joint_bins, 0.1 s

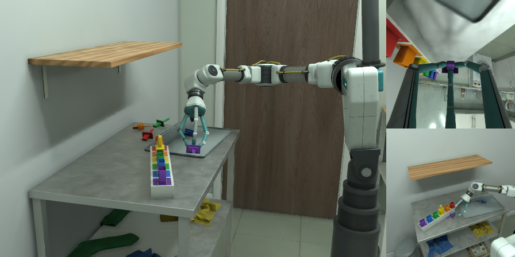R joints 87 39 -79 98 117 -61 -117, 603 52 82, -12 74 -67, -96 9 27, 16, tips 0 -18 199, 13 10 199, -8 4 197. Torso joints 261. Base. Camera 292 1532 567, 20 -94 -27, -98 -21 1

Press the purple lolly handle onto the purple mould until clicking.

135 123 123 136 109 132 128 2 128 128 128 128 128 128 128 128 128 128 128 128 128
